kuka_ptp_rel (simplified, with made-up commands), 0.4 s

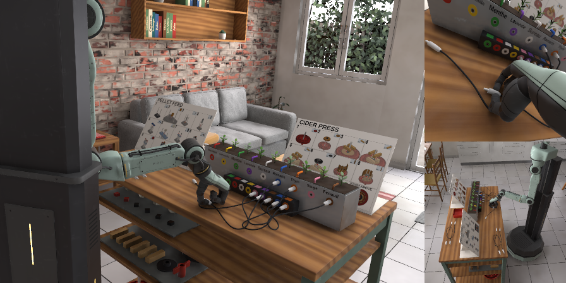R joints 55 -7 104 9 -66 -1, 377 -322 847, 6 15 -99, 62 -78 -9, 0, tips 22 43 128, 26 67 130, 8 53 81, -13 49 72. Torso joints 767. Base. Camera -909 -567 1468, 94 18 -28, 20 -98 5

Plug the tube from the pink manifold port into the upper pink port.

PTP_REL {A1 -0.73, A2 0.52, A3 5.51, A4 -1.86, A5 -5.52, A6 3.76}
SET_thumb({thumb_x 0.9, thumb_y 0.7, thumb_z 0.1})
SET_middle({middle_x 0.0, middle_y 0.5, middle_z -2.8})
SET_ring({ring_x 0.0, ring_y 1.4, ring_z -3.4})
